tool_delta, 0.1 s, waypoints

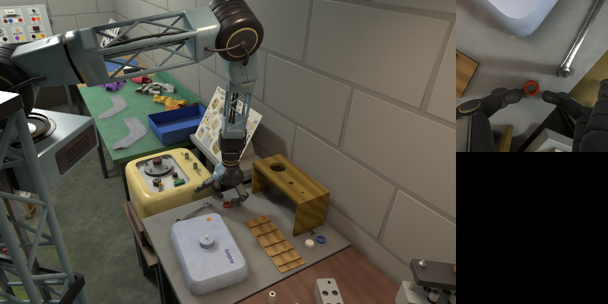R 0 847 1030, -5 100 3, -85 -6 52, 35, tips 0 -30 158, 30 125 157, 0 28 160, -30 125 157. Camera 878, 0 52 85, 100 0 0

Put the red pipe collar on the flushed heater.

R499501501500501499499t500500500i500500500m500500500r500500500
